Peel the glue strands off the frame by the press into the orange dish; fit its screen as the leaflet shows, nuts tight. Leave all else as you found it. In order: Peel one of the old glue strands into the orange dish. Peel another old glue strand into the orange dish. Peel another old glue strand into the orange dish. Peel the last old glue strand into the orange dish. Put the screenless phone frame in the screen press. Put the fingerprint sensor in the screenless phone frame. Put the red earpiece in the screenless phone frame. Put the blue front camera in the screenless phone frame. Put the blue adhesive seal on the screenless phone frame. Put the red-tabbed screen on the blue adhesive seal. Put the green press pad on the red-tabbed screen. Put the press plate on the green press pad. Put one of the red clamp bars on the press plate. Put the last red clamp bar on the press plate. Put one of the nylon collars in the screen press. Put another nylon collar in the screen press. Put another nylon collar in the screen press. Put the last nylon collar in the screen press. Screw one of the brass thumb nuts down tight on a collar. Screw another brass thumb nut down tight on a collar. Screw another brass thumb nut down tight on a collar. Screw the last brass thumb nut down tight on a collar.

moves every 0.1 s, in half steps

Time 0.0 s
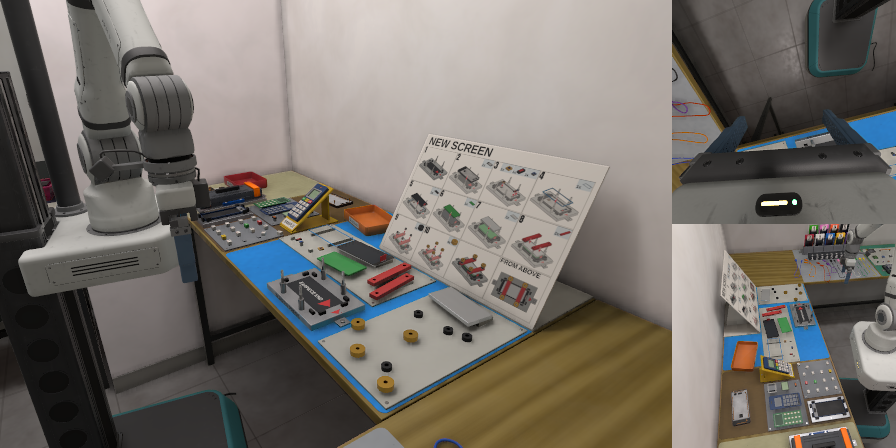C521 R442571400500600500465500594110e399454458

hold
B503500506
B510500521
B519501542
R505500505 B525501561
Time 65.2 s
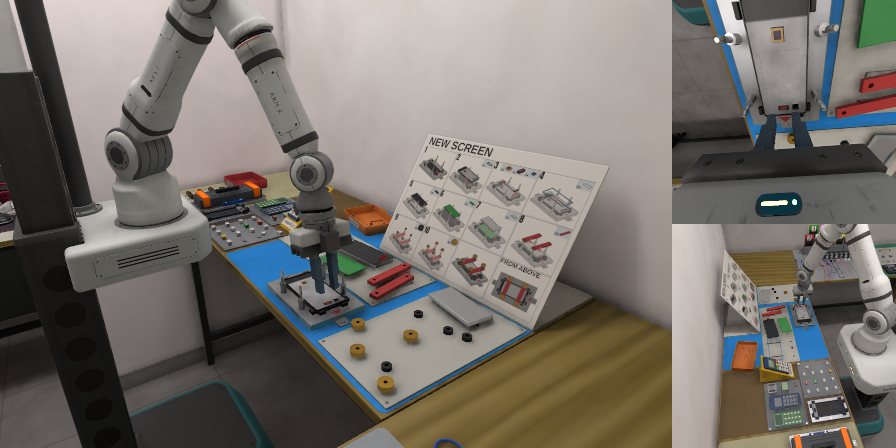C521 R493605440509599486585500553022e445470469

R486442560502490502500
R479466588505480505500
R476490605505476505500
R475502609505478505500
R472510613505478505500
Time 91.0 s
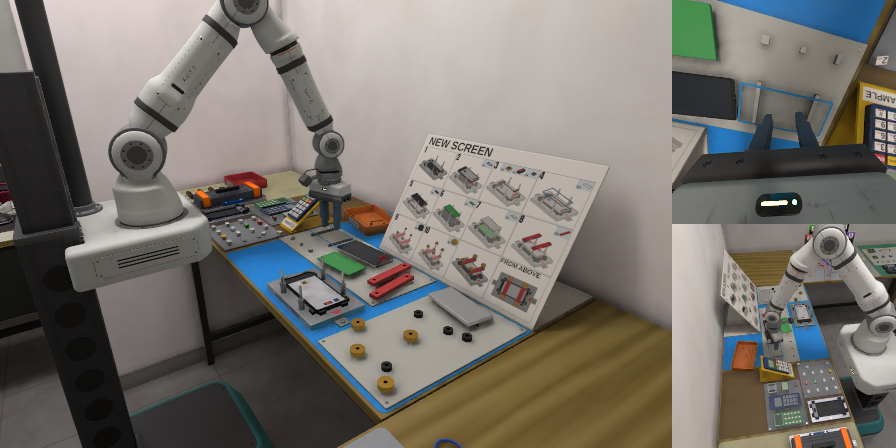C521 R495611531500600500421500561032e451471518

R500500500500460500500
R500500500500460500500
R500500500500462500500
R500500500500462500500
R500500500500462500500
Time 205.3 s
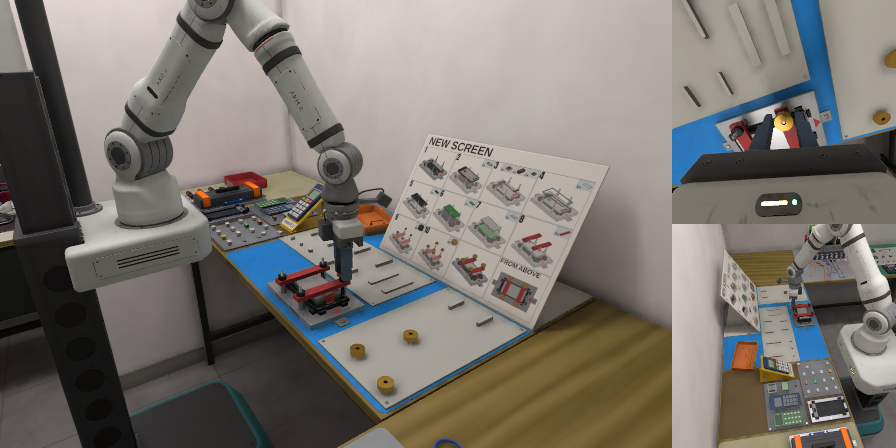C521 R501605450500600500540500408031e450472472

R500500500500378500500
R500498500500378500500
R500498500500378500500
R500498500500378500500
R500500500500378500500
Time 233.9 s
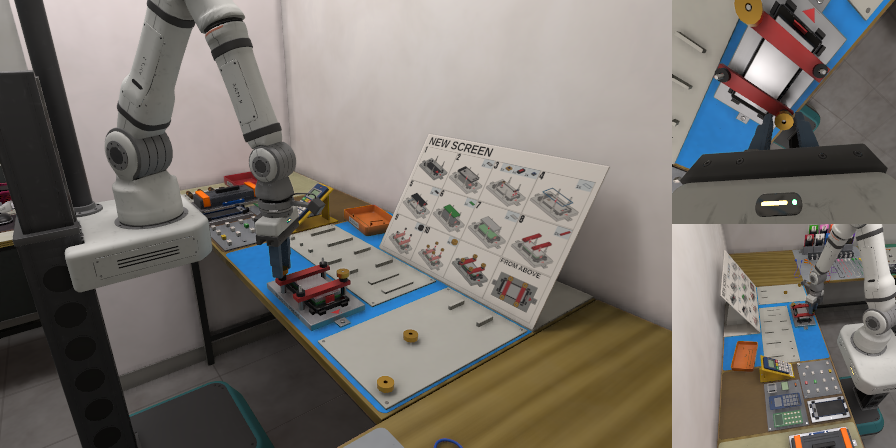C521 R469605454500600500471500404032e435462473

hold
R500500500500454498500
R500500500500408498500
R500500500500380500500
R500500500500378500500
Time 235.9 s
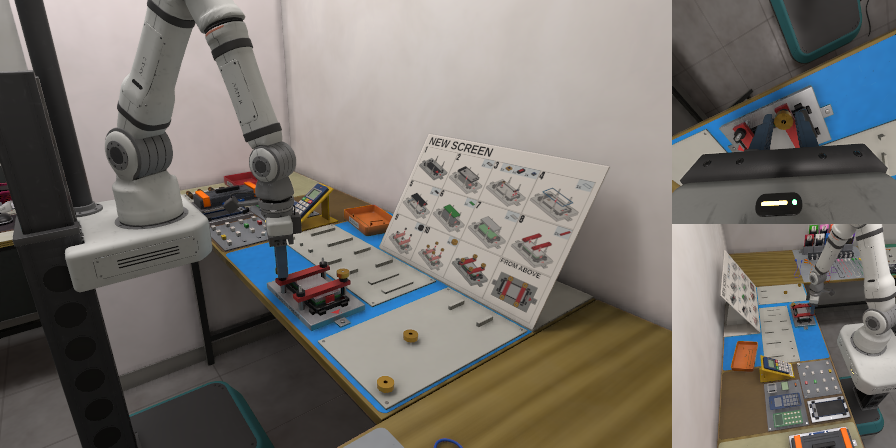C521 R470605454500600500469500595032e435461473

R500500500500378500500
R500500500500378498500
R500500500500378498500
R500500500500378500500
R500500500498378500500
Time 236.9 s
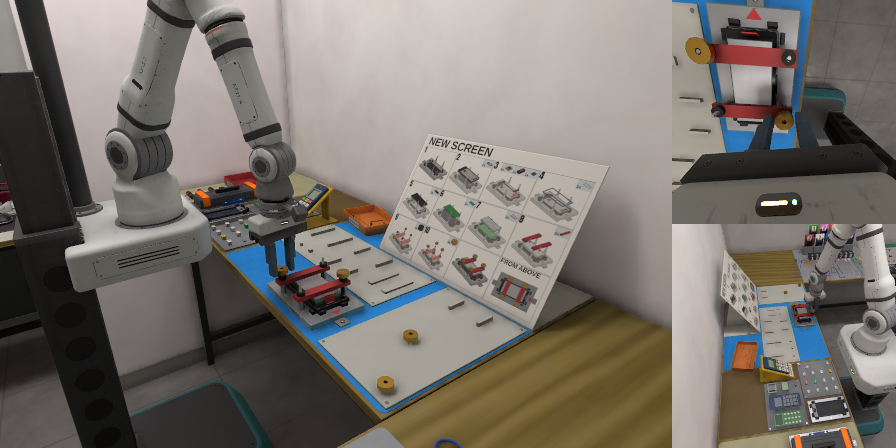C521 R470605454500600500430500429032e435462473

R500500500500468500500
R500500500
hold
hold
hold
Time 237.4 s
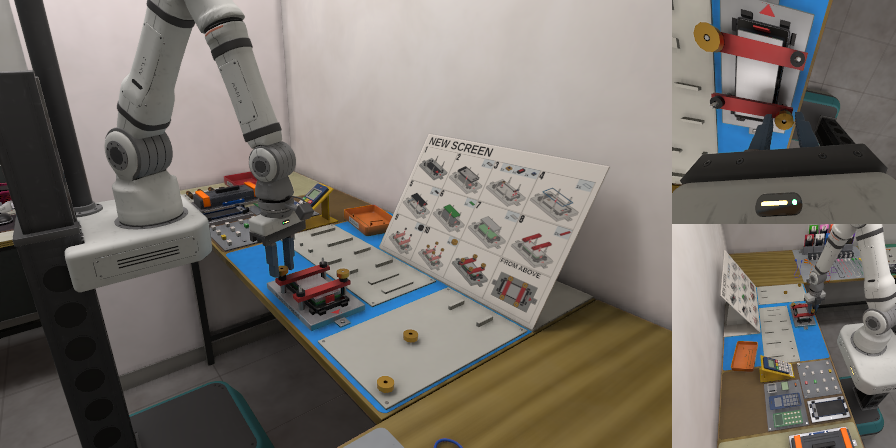C521 R469604454500600500434500424032e435461473

R500500500500546500486
R500500500500594500500
R500500500500620500500
R500500500500622500500
R500500500500622500500
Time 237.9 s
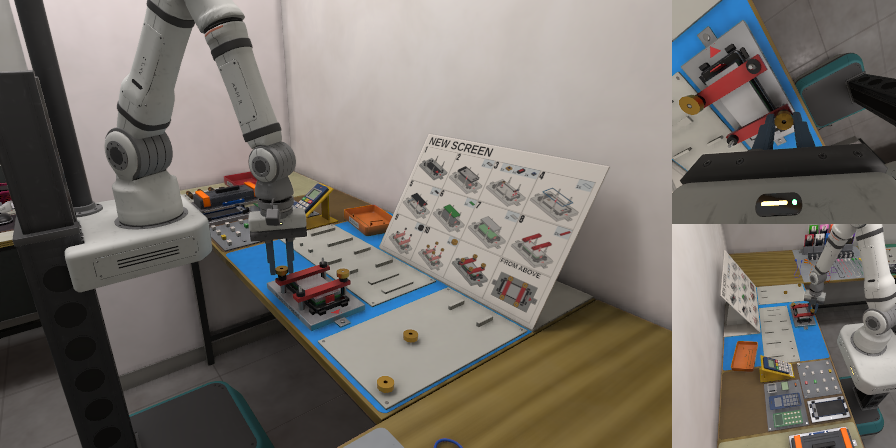C521 R469605454501600500400501496026e435461473

R500500500500622500500
R500500500500622500500
R500500500500622500490
R500500500500622500500
R500500500500622500500
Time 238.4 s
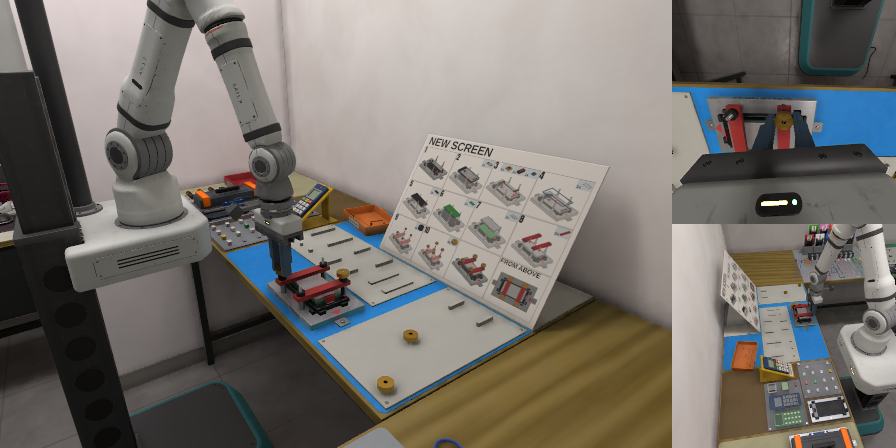C521 R469605454501600500446501584025e435461473

R500500500502622500500
R500500500502622500500
R500500500500622500500
R500500500500622500500
R500500500500622500500
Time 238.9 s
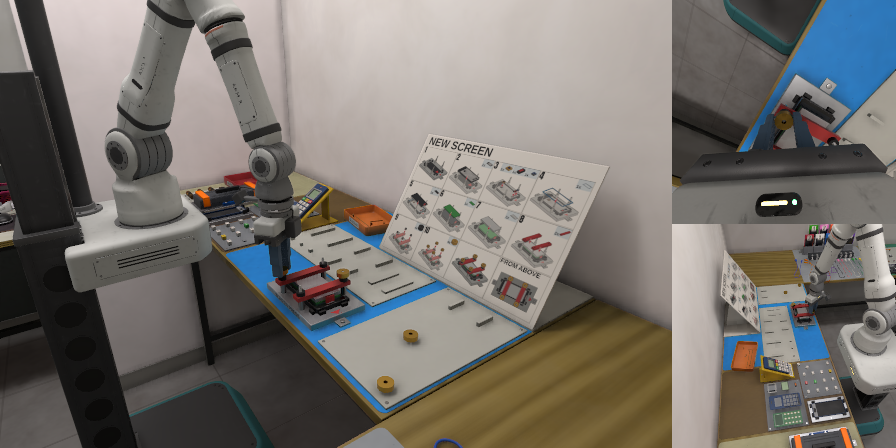C521 R469605454501600500546500589025e435461473

R500500500500622500500
R500500500500622500500
R500500500502622500500
R500500500502622500500
R500500500500622500500
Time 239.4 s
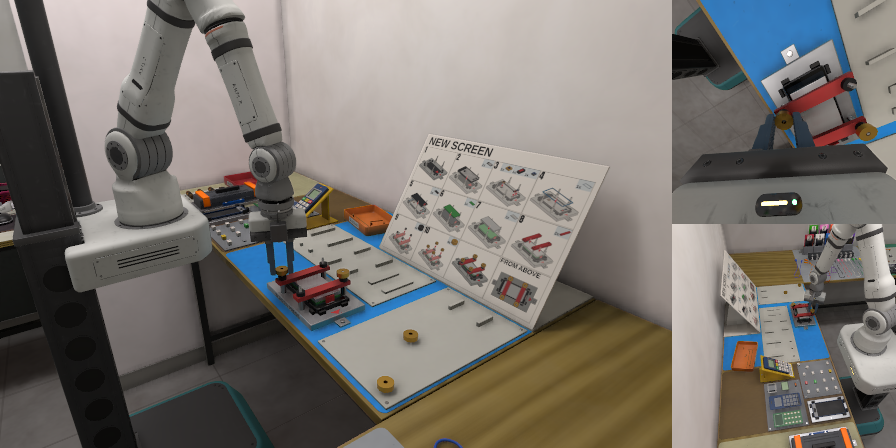C521 R469605454500600500600500504025e435462472

R500500500500622500500
R500500500500622500500
R500500500500622500500
R500502500500622500500
R500502500500622500500
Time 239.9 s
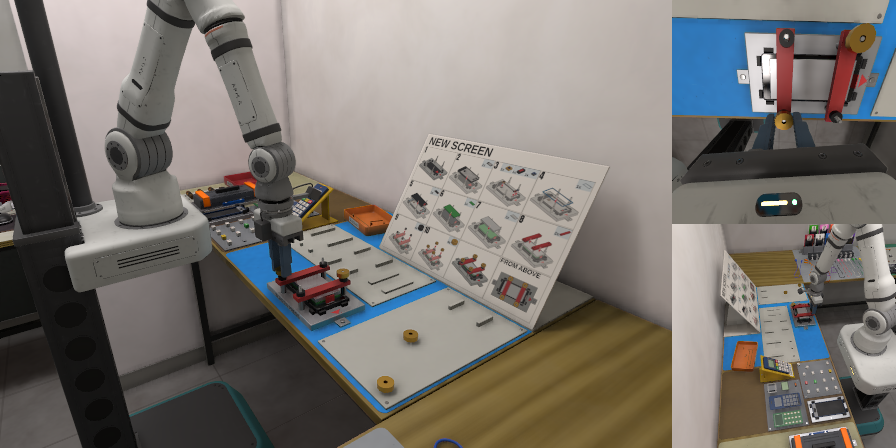C521 R469605454501600500554500416025e435462472

R500502500500622500500
R500502500500622500500
R500502500500614500510
R500502500500576500506
hold
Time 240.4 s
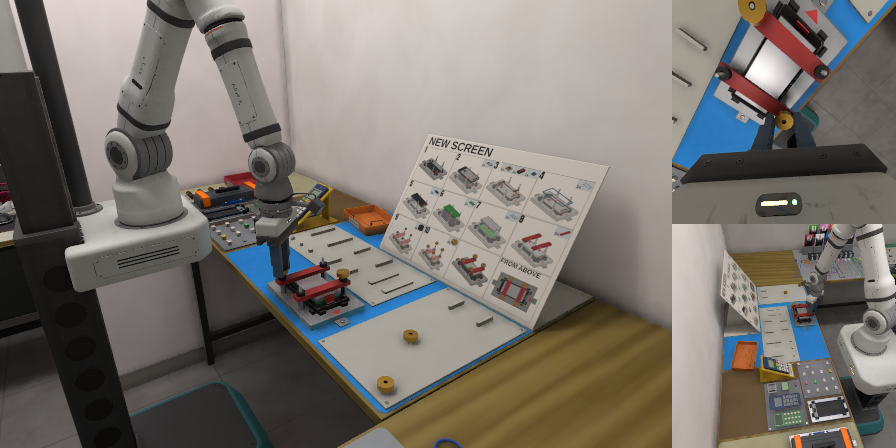C521 R469605454501600500472500404031e435462473

R500500500500506500500
hold
hold
hold
R500500500500454500500
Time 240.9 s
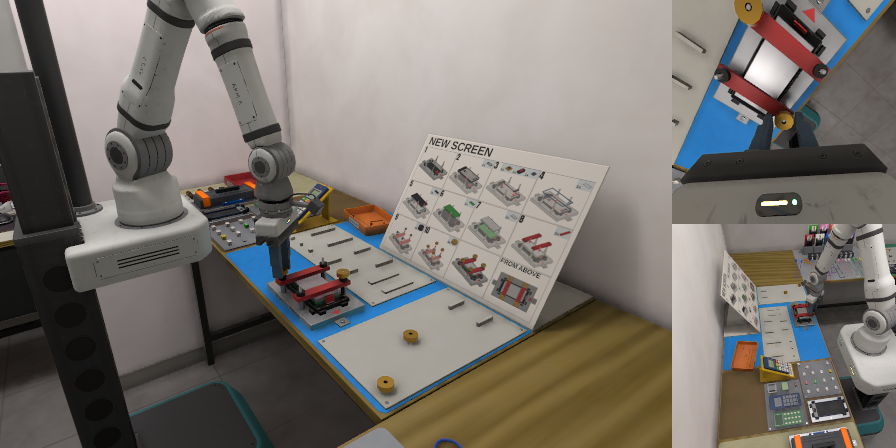C521 R469605454501600500472500404031e435462473

R500500500500408500500
R500500500500380500500
R500500500500378500500
R500500500500378500500
R500500500500378500500
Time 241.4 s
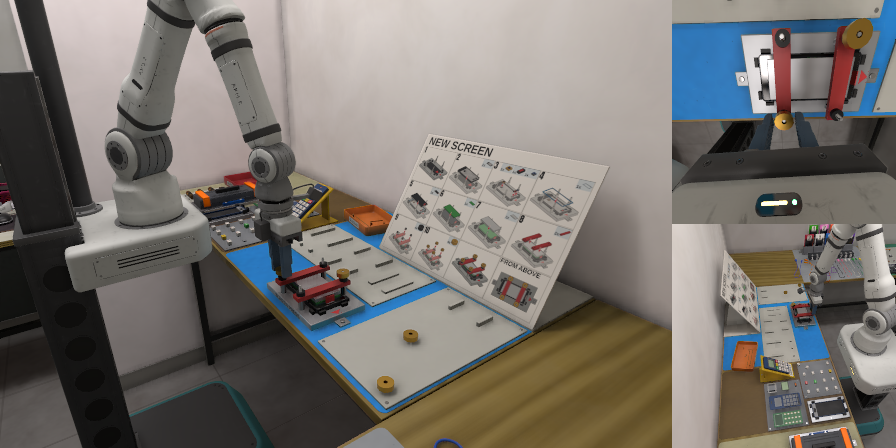C521 R469605454501600500566499425031e435462472

R500500500500378500500
R500500500500378500500
R500500500500378500500
R500500500500378500500
R500500500500378500500
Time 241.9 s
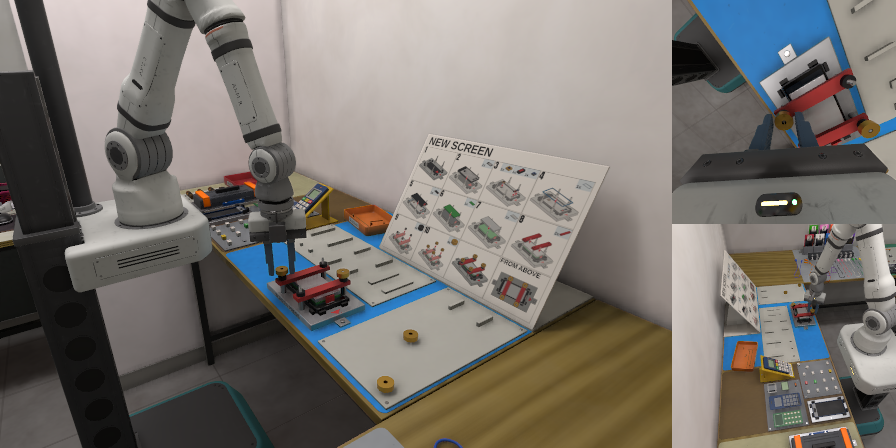C521 R469605454501600500598499520031e435462472

R500500500500378500500
R500500500500378500500
R500500500500378500500
R500498500500378500500
R500498500500378500500
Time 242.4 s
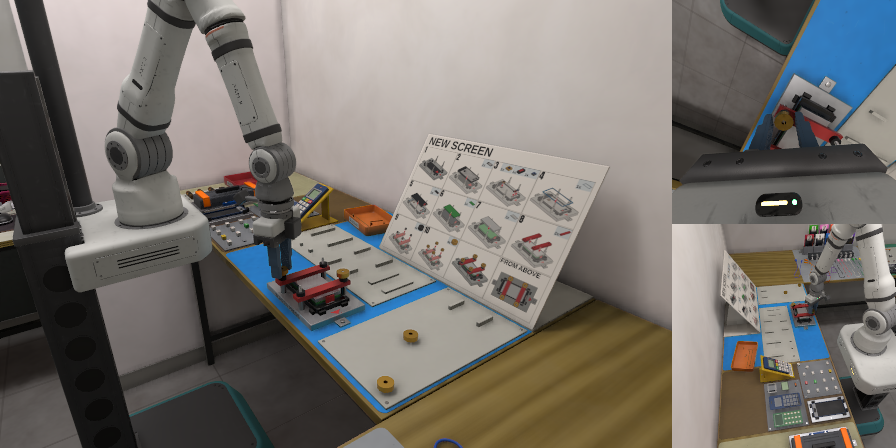C521 R469605454500600500531500595031e435462472

R500500500500378498500
R500500500500378498500
R500500500498378500500
R500500500498378500500
R500500500500378500500
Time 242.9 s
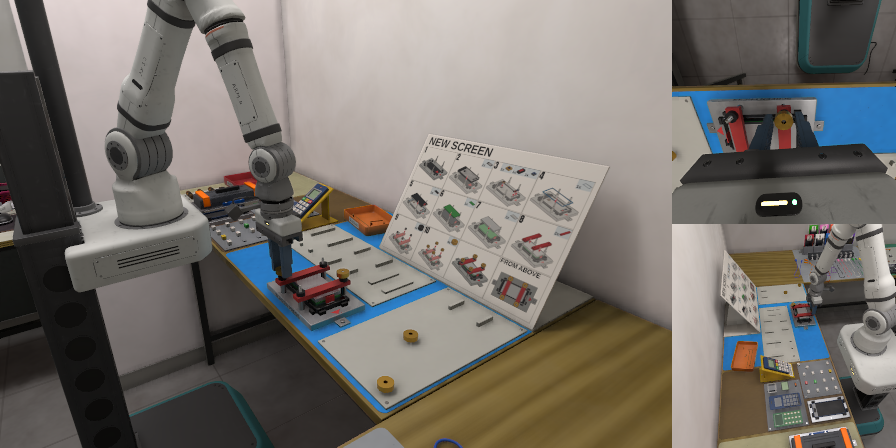C521 R469605454501600500433501575031e435462473

R500500500500378500500
R500500500500378500500
R500500500500378500500
R500500500500378500500
R500498498500378498500
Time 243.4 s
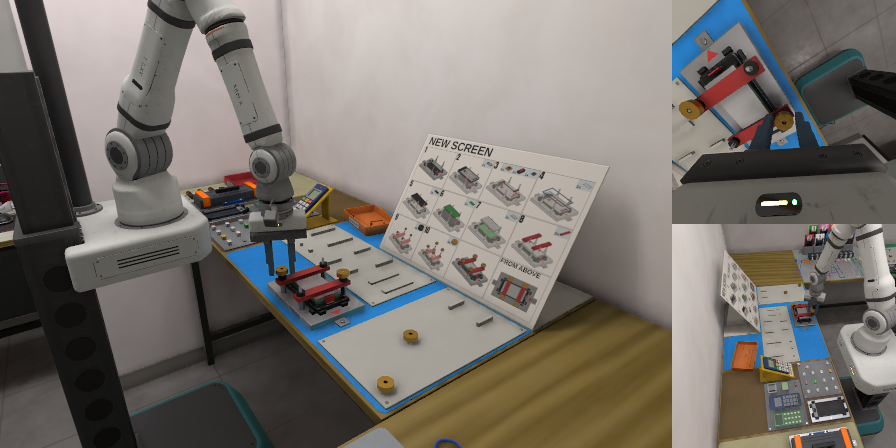C521 R469605454500600500402500480031e435462472

R500498500500378498500
R500500500498386500500
R500500500498424500500
R500500500500468500500
hold
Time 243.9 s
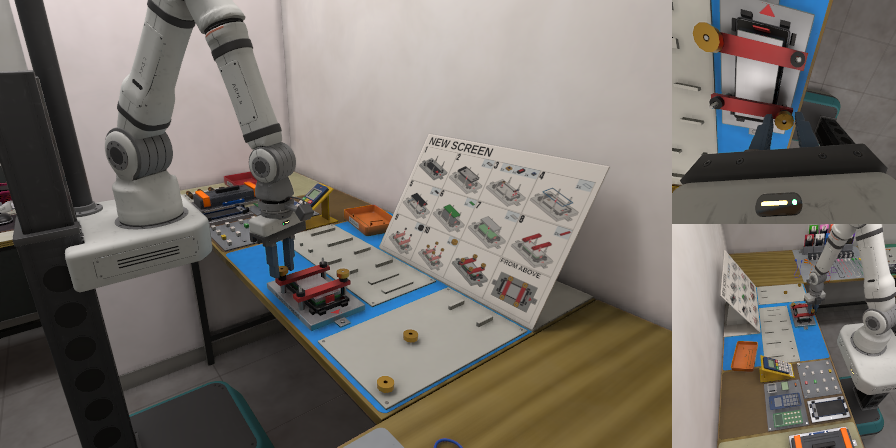C521 R469605454501600500435500424031e435462473

hold
hold
R500500500500546500486
R500500500500592500500
R500500500500620500500
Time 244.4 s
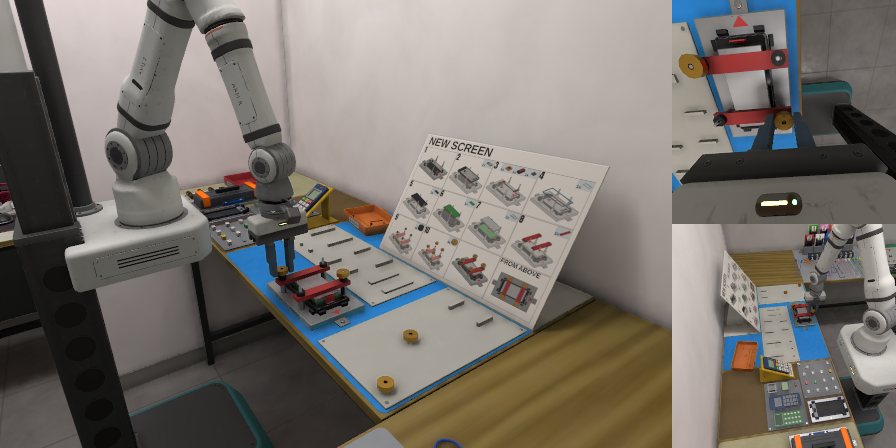C521 R469605454501600500410501456026e435462472

R500500500500622500500
R500500500500622500500
R500500500500622500500
R500500500500622500500
R500500500502622500500
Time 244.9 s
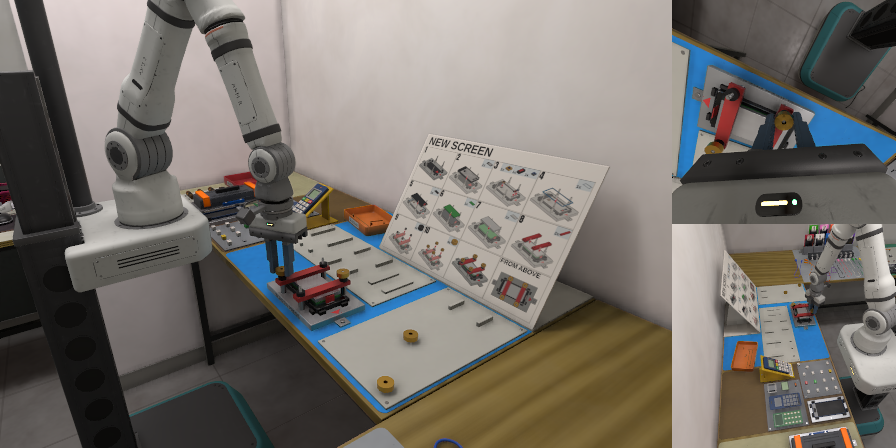C521 R469605454501600500417501555026e435462472

R500500500502622500500
R500500500500622500500
R500500500500622500500
R502500500502622500500
R502500500502622500500
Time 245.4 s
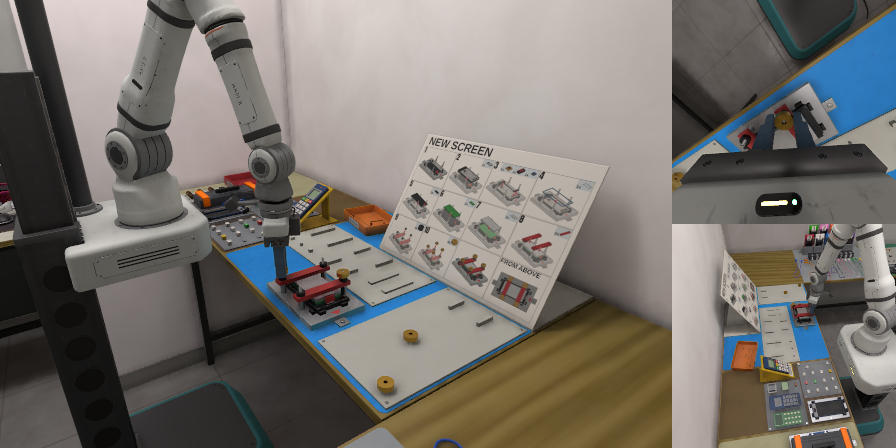C521 R469605454501600500506500600026e435462472

R502500500502622500500
R502500500502622500500
R500500500502622500500
R500500500500622500500
R500500500500622500500
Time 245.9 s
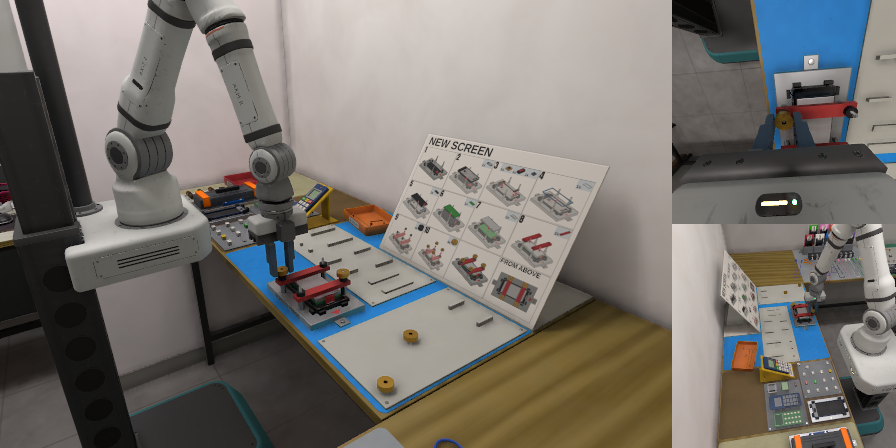C521 R469605454500600500589500545026e435462472

R500500500500622498500
R500500500500622500500
R500500500500622500500
R500500500500622498500
R500500500500622500500
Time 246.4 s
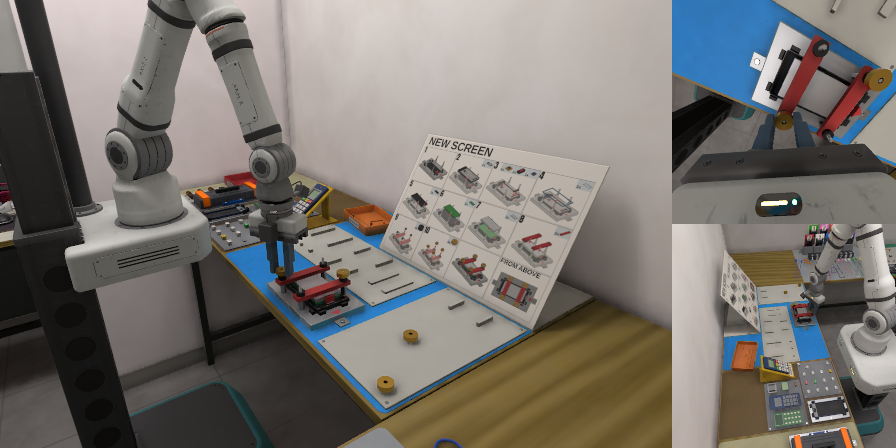C521 R469605454500600500584500445026e435462472

R500500500500622500500
R500500500500622500500
R500500500500622500500
R500500500500622500500
R500500500500616500510
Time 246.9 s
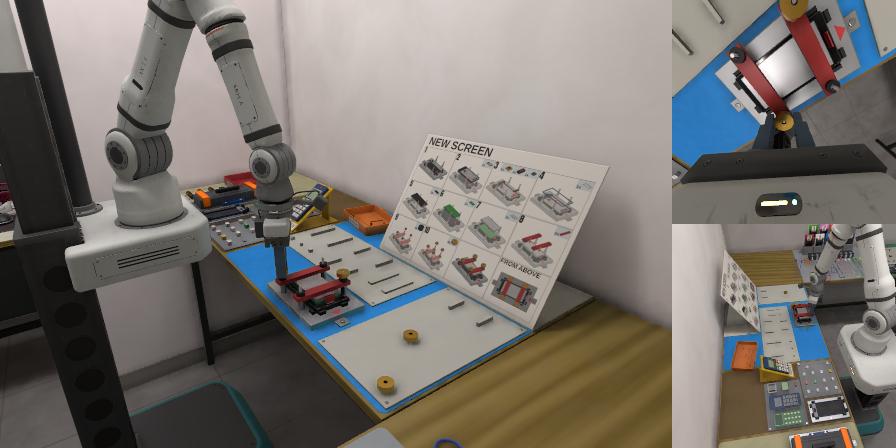C521 R470605454500600500494500400026e435462472

R500500500500576500505
R500500500500532500500
hold
hold
R500500500
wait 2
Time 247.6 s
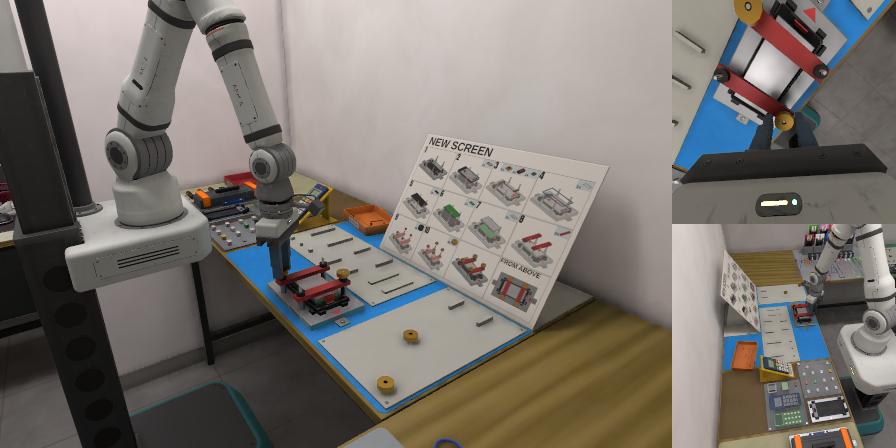C521 R470605454500600500471500404031e435462472

R500500500500454500500
R500500500500408500500
R500500500500380500500
R500500500500378500500
R500498500500378500500
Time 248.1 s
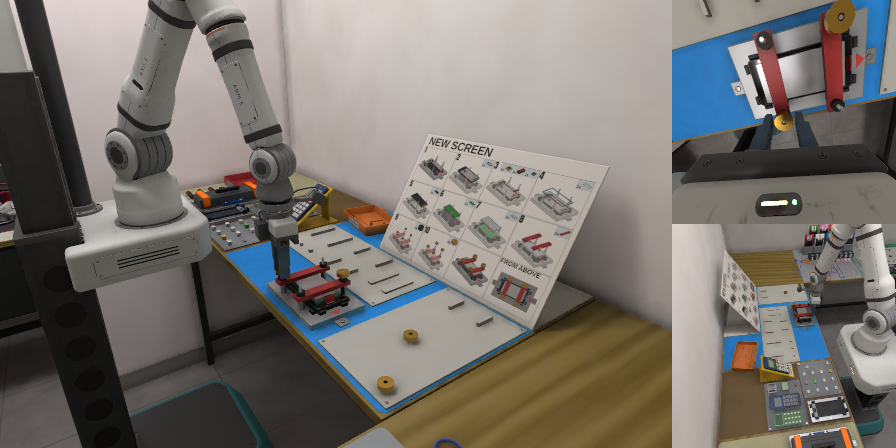C521 R470605454500600500550500413031e435462472

R500498500500378500500
R500500500500378500500
R500500500500378500500
R500500500500378500500
R500498500500378500500
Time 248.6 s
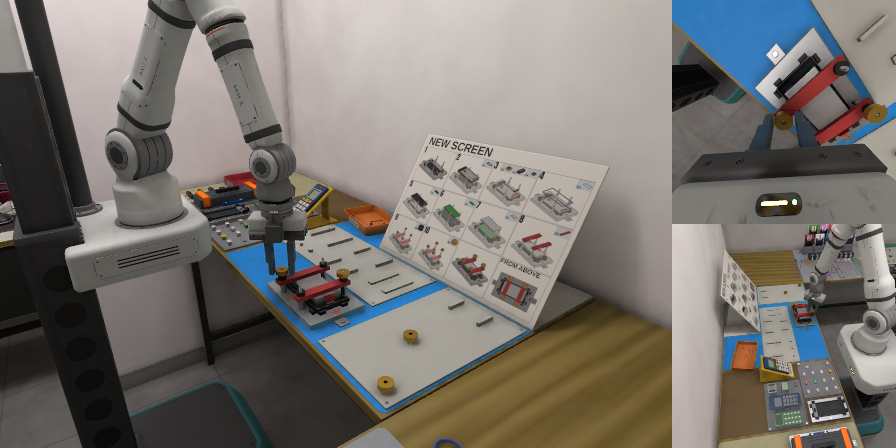C521 R470605454501600500600499500031e435462472

R500500500500378500500
R500500500500378500500
R500500500500378500500
R500498500500378500500
R500498500500378500500
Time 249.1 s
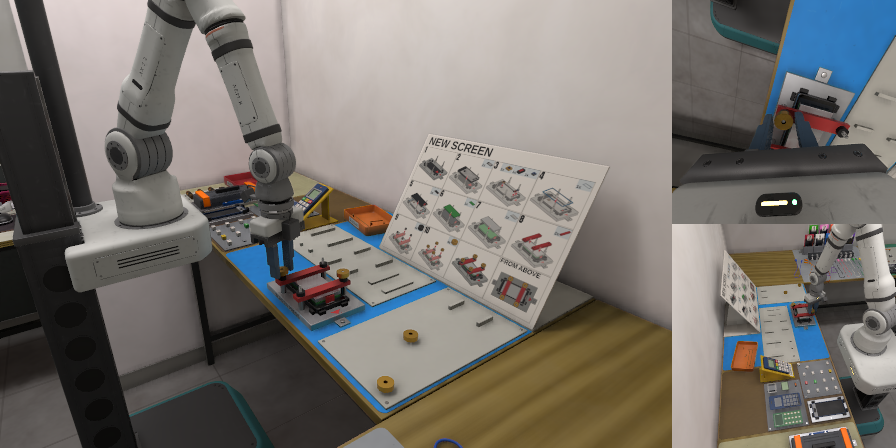C521 R470605454501600500550500586031e435462472

R500500500500378500500
R500500500500378500500
R500500500500378500500
R500500500500378500500
R500500500500378500500
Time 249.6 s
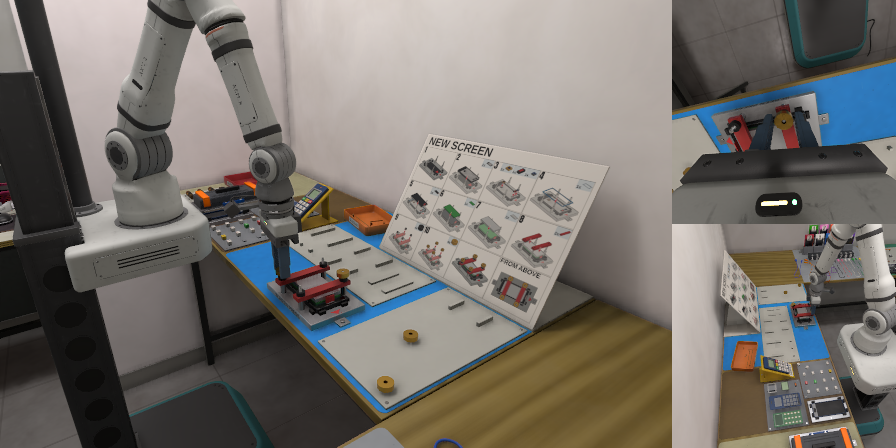C521 R470605454500600500450500587031e435462472

R500500500498378500500
R500498500498378500500
R500498500500378500500
R500500500500378500500
R500500500500378500500
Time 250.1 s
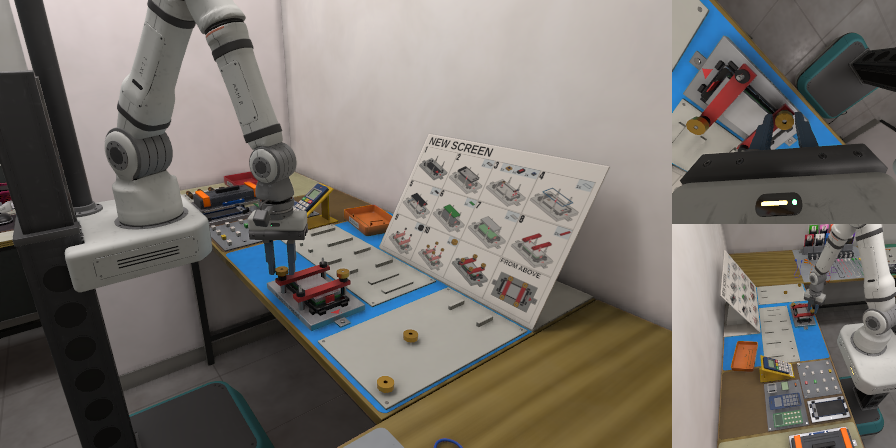C521 R470605454500600500400500500031e435462472

R498500500500378500500
R500498500500378500500
R500500500500386500500
R500500500500424498500
R500500500
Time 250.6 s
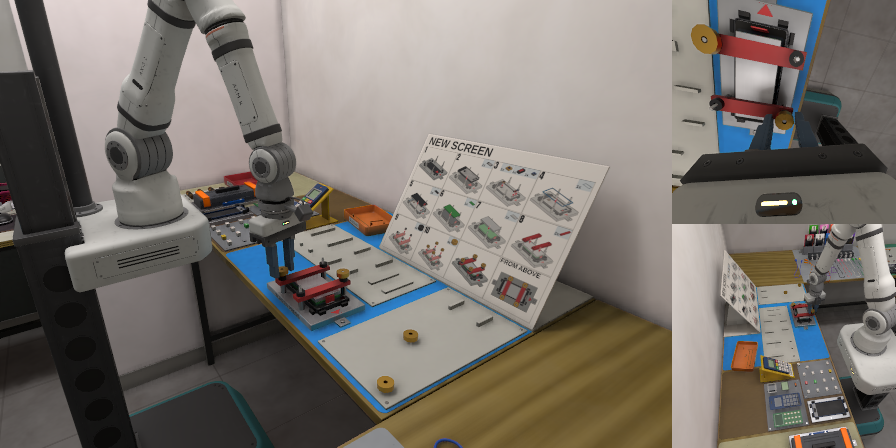C521 R470605454501600500434501425031e435462472

hold
hold
R500500500500546502487
R500500500500592502500
R500500500500620500500
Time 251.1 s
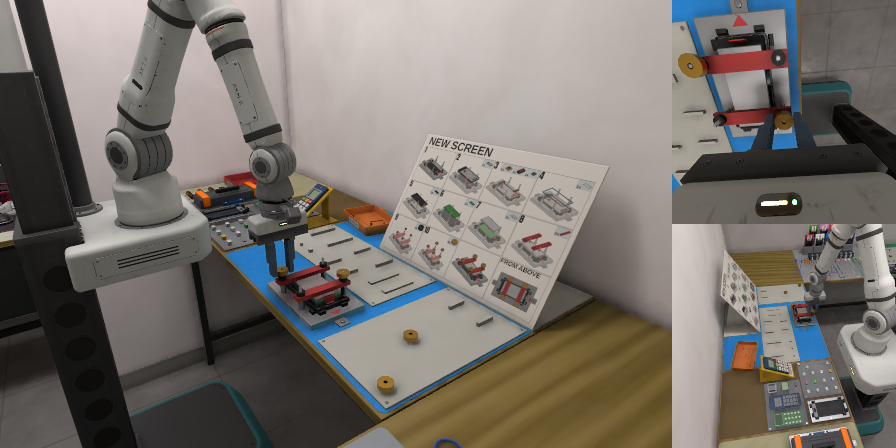C521 R469605454500600500411500455027e435462472

R500500500500622500500
R500500500500622500500
R500500500500622500500
R500500500500622500500
R500500500500622500500
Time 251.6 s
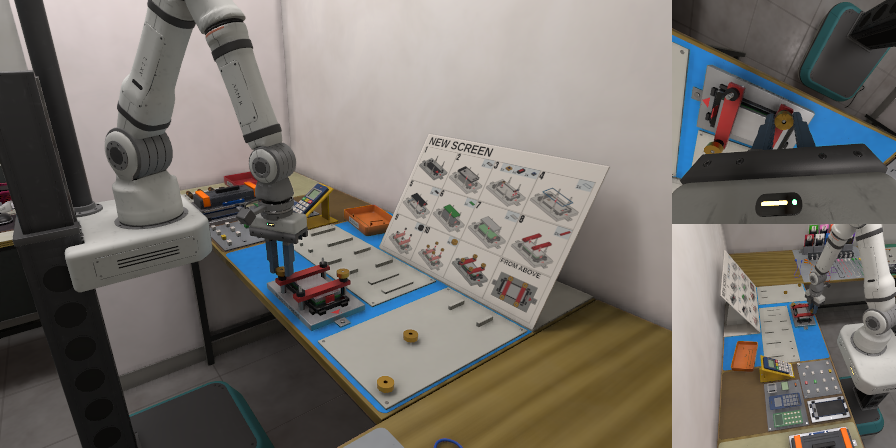C521 R469605454500600500417500555026e435462472

R500500500500622500500
R500500500500622500500
R500500500500622500500
R500500500500622500500
R500500500500622500500
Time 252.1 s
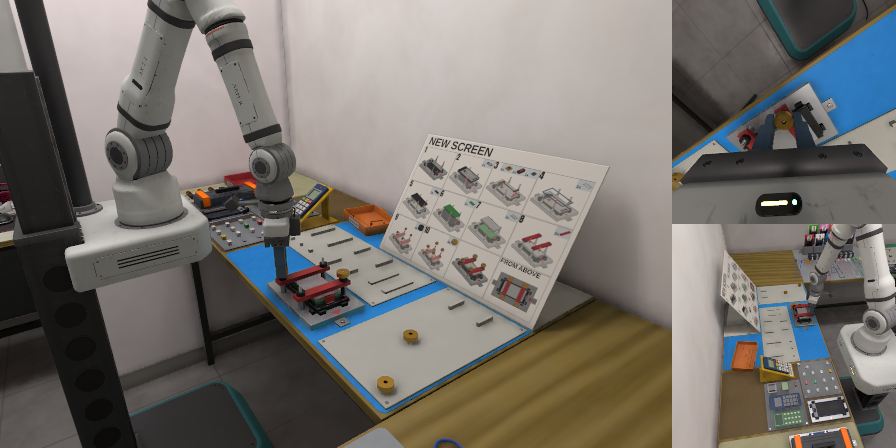C521 R469605454500600500506500600026e435462472

R500500500500622500500
R500500500500622500500
R500500500500624500500
R500500500500624500500
R500500500500622500500
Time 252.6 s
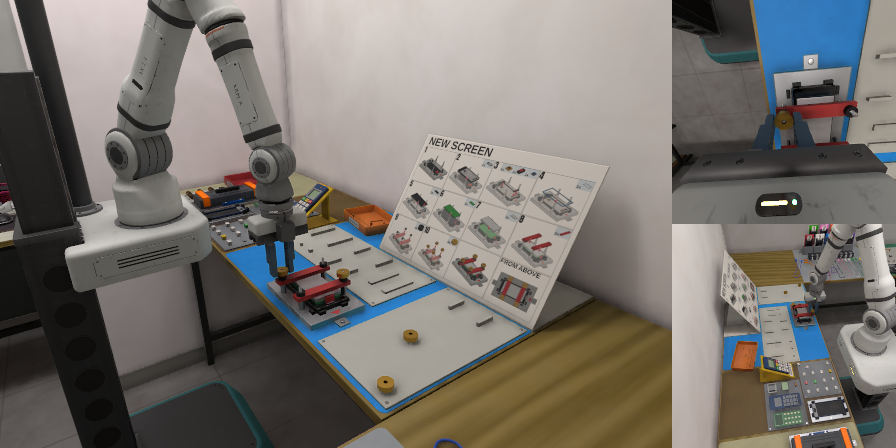C521 R469605454500600500590500544026e435462472

R500500500500622500500
R500500500500622500500
R500500500500622500500
R500500500500622500500
R500500500500622500500
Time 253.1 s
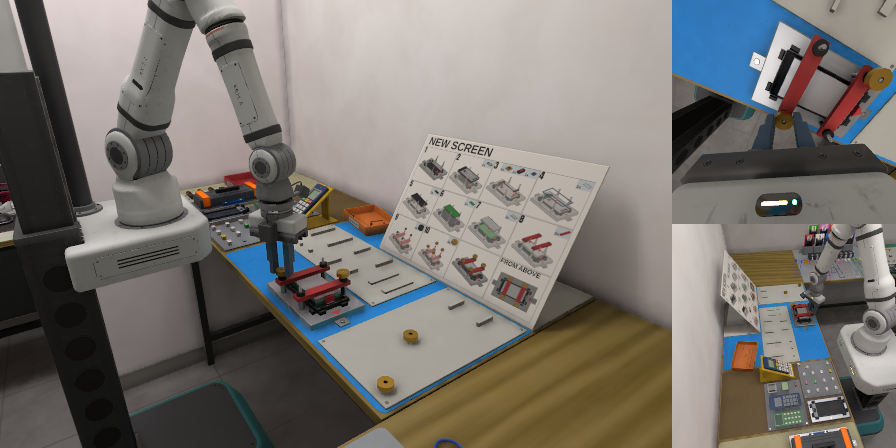C521 R469605454500600500583500445026e435462472

R500500500500622500500
R500500500500622500500
R500500500500622500500
R500500500500622500500
R500500500500614500510
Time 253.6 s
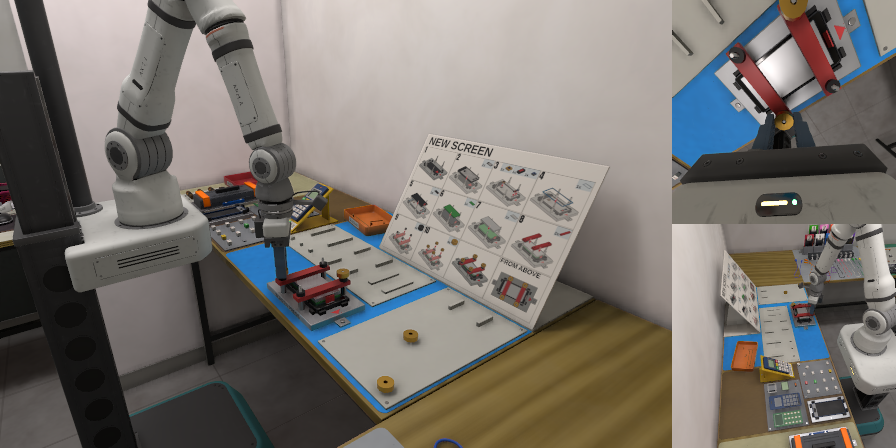C521 R469605454500600500494500400026e435462472

R500500500500576500505
hold
hold
hold
hold
R500500500500454500500
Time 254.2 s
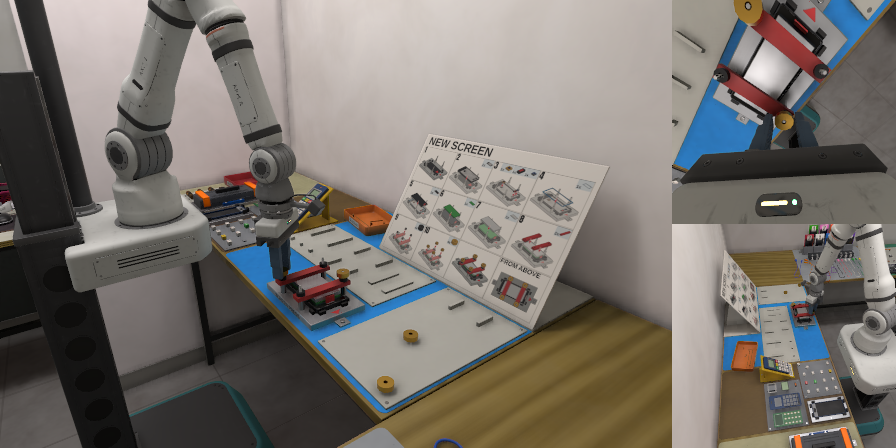C521 R469605454500600500472500404031e435462472

R500500500500408500500
R500500500500380500500
R500500500500378500500
R500500500500378500500
R500500500500378500500
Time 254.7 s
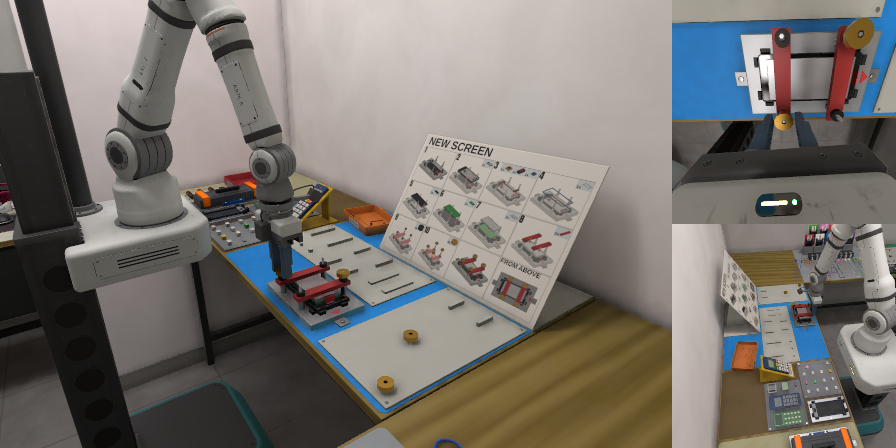C521 R470605454500600500567499425031e435462472

R500500500500378500500
R500500500500378500500
R500498500500378500500
R500498500500378500500
R500500500500378500500
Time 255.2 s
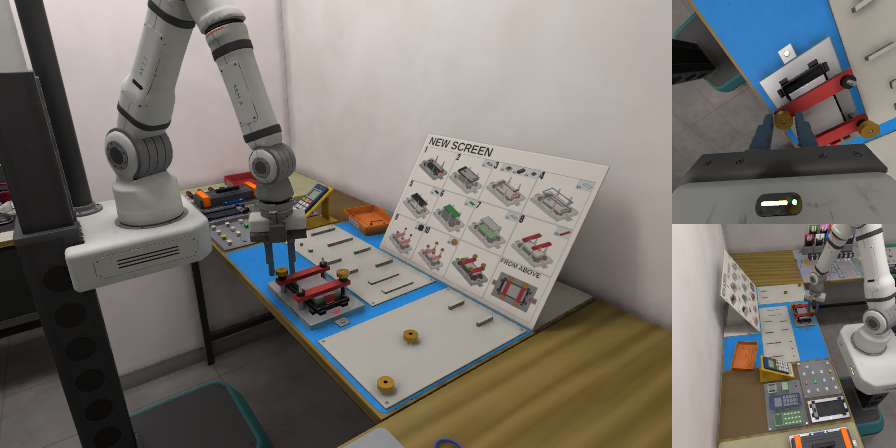C521 R470605454501600500598499521031e435462472

R500500500500378500500
R500500500500378500500
R500500500500378500500
R500500500500378500500
R500500500500378500500
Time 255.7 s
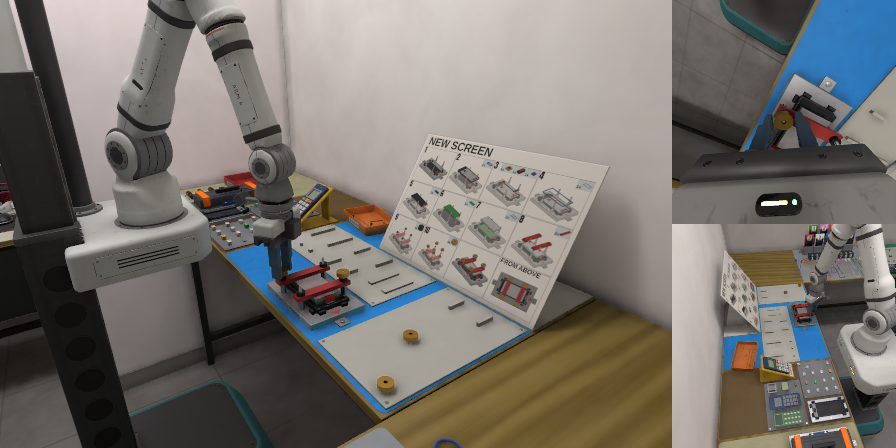C521 R470605454501600500531500595031e435462472

R500500500500378500500
R500500500500378500500
R500500500500378500500
R500498500498378500500
R500498500498378500500
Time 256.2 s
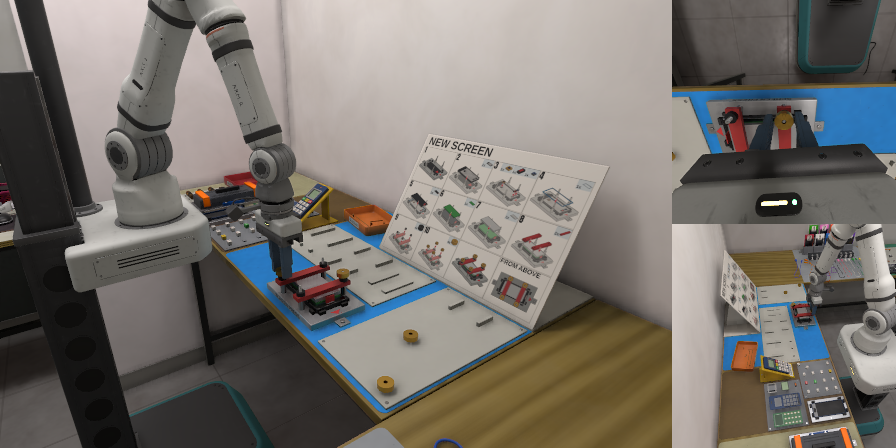C521 R470605454501600500433501575031e435462472

R500500500500378500500
R500500500500378500500
R500500500500378500500
R500500500500378500500
R500500500500378500500
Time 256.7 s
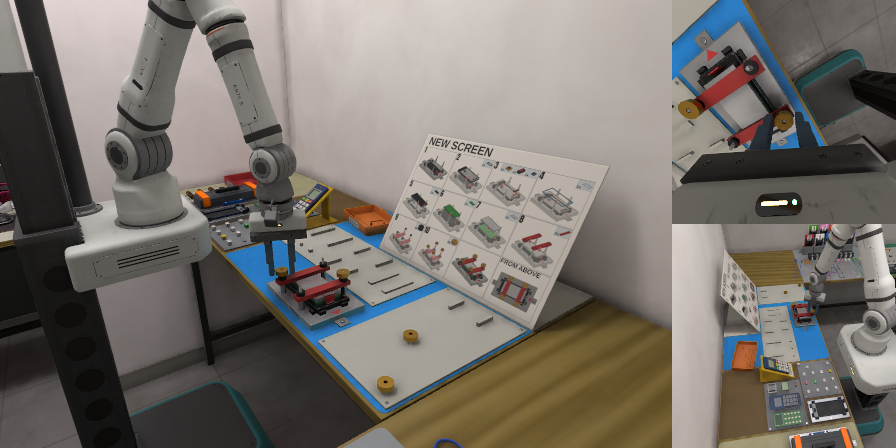C521 R470605454500600500402500479031e435462472

R500500500500378498500
R500498500500386498500
R500500500500426500500
R500500500500468500500
hold
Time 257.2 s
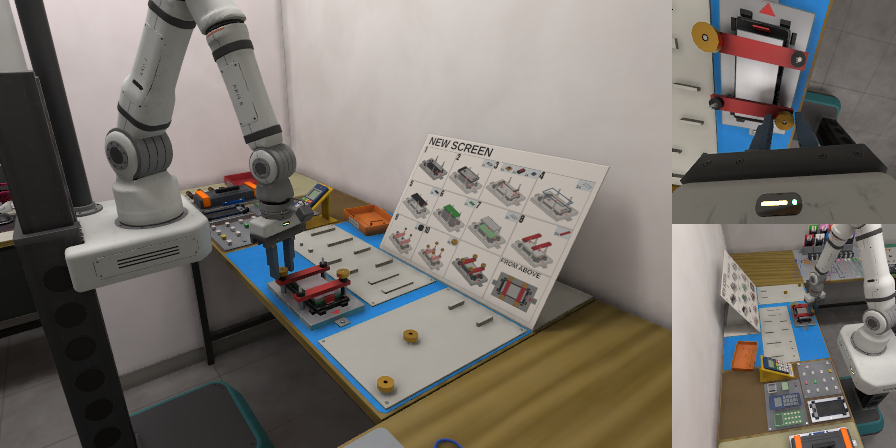C521 R470605454501600500435501424031e435462472

hold
hold
R500500498500546500487
R500500500500594500500
R500500500500620500500
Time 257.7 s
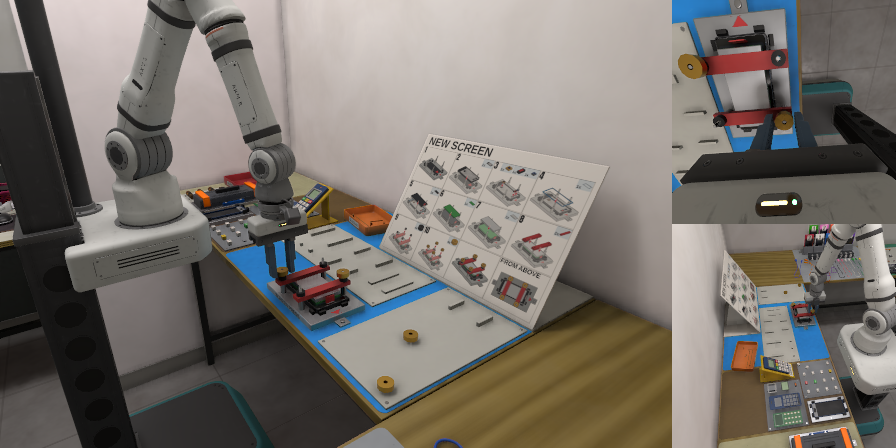C521 R469605454501600500410501456027e435462472

R500500500500622500500
R500500500500622500500
R500500500502622500500
R500500500502622500500
R500500500500622500490
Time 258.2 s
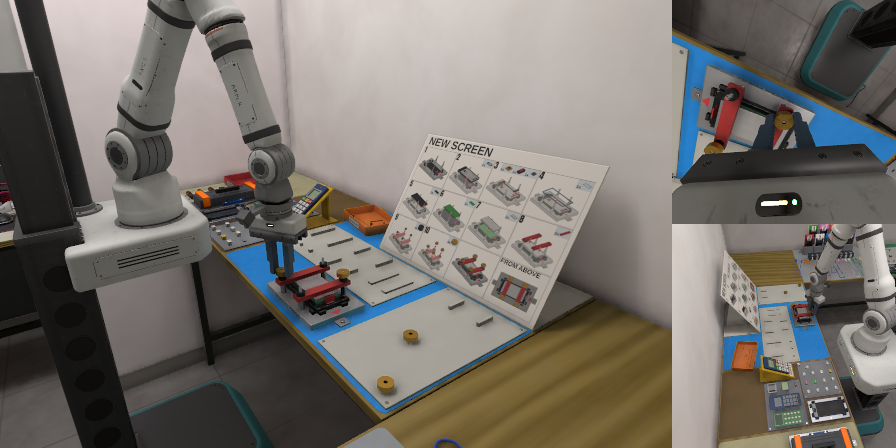C521 R469605454501600500417501555026e435462472

R500500500500622502500
R500500500502622502500
R500500500502622500500
R500500500502622500500
R500500500502622500500
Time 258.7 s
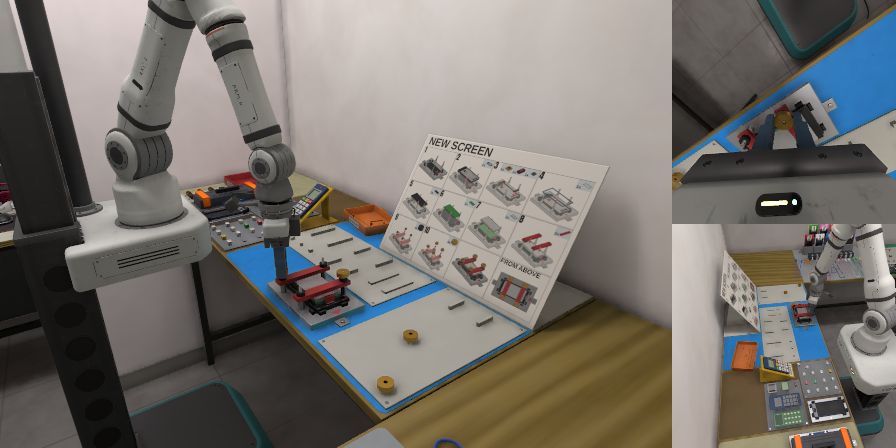C521 R469605454501600499506501600026e435462472

R500500500502622500500
R500500500502622500500
R500500500502622500500
R500500500502622500500
R500500500502622500500
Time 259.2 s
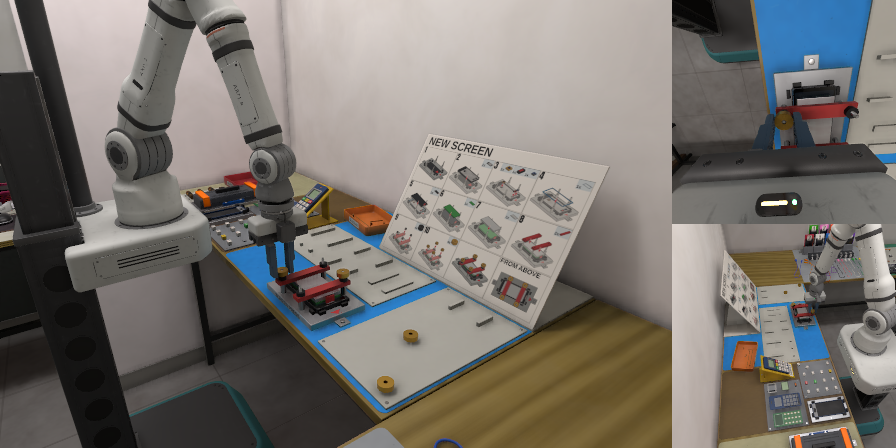C521 R469605454500600500589500545026e435462472

R500500500500624498500
R500500500500624498500
R500500500500622500500
R500500500500622500500
R500500500500622500500
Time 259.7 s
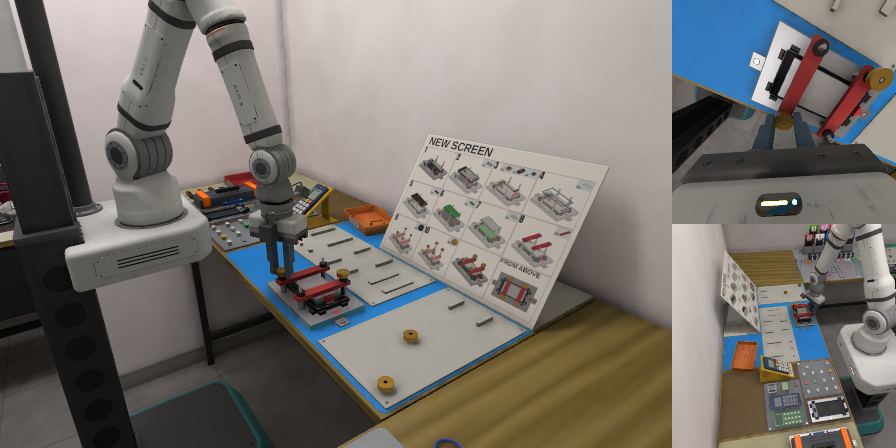C521 R469605454500600500583500444026e435462472

R500500500500622500500
R500500500500622500500
R500500500500622500500
R500500500500622500500
R500500500500614500510
